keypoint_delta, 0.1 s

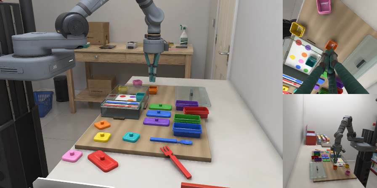R 57 314 1138, -1 100 0, 42 1 91, 2. Base. Camera 409, 0 33 95, 100 0 0

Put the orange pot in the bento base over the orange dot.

R503507506504500506501500498 B500500500
